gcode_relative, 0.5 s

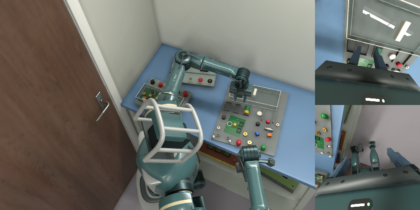R 334 -113 1103, 0 0 -100, 0 -100 0, 110. L 458 359 927, 0 0 -100, 88 -48 0, 37. Base. Camera 93 -585 2477, -4 55 -84, 98 -15 -15

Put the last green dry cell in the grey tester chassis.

T2 G91 G1 X24.4 Y-39.3 Z-6.3 A0.2 B0.0 C-1.0 S36.8
